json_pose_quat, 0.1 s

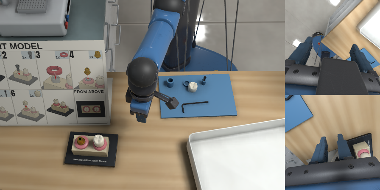R 366 -552 127, 0 0 -100, 66 -75 0, 26. L 638 -2 267, 0 0 -100, 0 -100 0, 94. Base. Camera 758 -809 1039, -42 28 -86, 56 83 -1
{"right": {"position": [0.366, -0.552, 0.127], "rotation": [0.001, 0.936, 0.353, 0.000], "gripper": 0.026}, "left": {"position": [0.638, -0.002, 0.267], "rotation": [0.001, -1.000, 0.000, 0.000], "gripper": 0.094}, "base": [0.000, 0.000, 0.000]}

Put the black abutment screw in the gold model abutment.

{"right": {"position": [0.358, -0.496, 0.118], "rotation": [0.001, 0.869, 0.495, 0.000]}, "left": {"rotation": [0.000, -1.000, 0.000, 0.000]}}
